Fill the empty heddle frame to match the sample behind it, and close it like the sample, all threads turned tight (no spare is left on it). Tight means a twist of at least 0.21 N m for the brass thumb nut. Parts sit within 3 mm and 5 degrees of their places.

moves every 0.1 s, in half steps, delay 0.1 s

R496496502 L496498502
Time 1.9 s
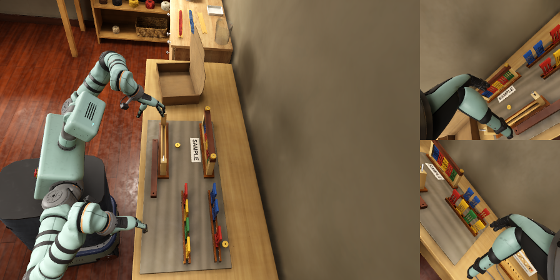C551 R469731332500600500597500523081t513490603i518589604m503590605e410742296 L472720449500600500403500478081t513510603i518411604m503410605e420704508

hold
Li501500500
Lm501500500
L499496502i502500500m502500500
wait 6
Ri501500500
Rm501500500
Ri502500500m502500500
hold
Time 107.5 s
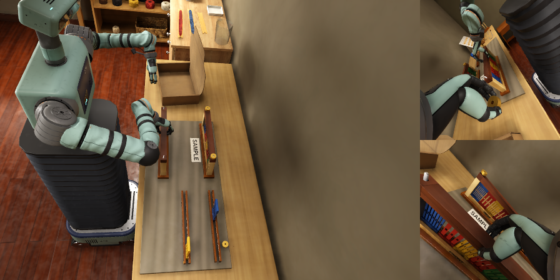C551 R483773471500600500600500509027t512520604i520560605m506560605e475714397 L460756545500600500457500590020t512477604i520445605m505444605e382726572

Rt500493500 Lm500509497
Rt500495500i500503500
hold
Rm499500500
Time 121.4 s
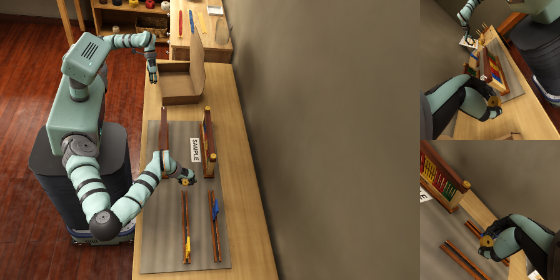C551 R513761397500600500600500510019t512523604i521554605m505555606e454711329 L460756545500600500457500590020t513478604i519446605m505445604e387739585

Re502490501
R497498500e502492501 Le497494498
Re502492501 Lt500484495m500508497e495492496
Rt502520493e500488503 Le495490496
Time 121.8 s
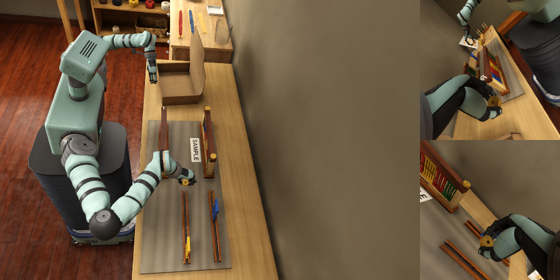C551 R514761397500600500600500510019t512523604i521554605m505555606e454710329 L460756545500600500457500590020t513478604i519446605m505445604e387739584

Re500488503 L497500498e495492496
R498500499e500488503 L498500499e495490494
Re500486503 Le493488492
Re499484504 Le495488491
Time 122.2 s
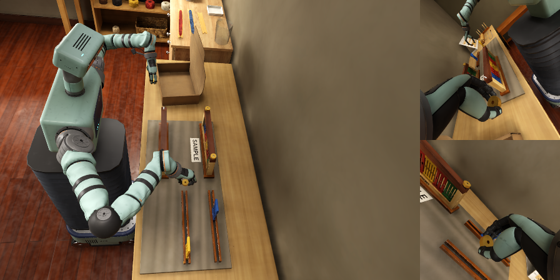C551 R513761397500600500600500510019t513523604i521554605m505555606e454707329 L460757545500600500457500590020t513477604i519445605m505445605e386736583

Rt502521493m499487495e499484504 Le493488489
Re499484504 Le493486489
Re499484504 Le494488488
Re499484504 Le494490488
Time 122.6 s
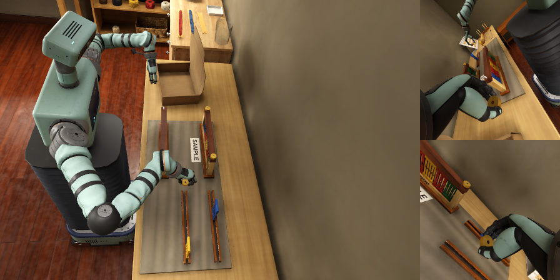C551 R513761397500600500600500510019t513523604i521554605m505555606e454703330 L460757545500600500457500590020t513477604i519445605m505445605e384733581

Re499484504 Le494488488
R498498499e499486504 Le494488485
Re498484506 Le494486485
Re498484506 Le495486484
